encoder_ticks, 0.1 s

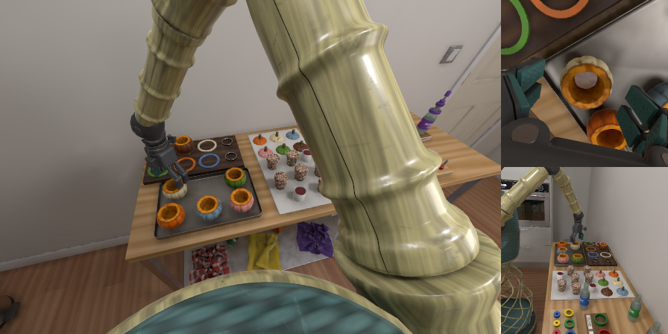R joints 138 -10 32 103 -23 -39 96, 659 125 91, 0 0 -100, -73 -68 0, 103. Torso joints 650. Base. Head -16 45. Camera 127 -23 620, 68 -20 -71, -28 -96 0
3620,1933,2412,3215,1789,1610,3139,103,650,0,0,2048,1862,2563

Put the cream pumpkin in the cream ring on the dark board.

3616,1927,2411,3226,1790,1624,3145,102,650,0,0,2048,1862,2563
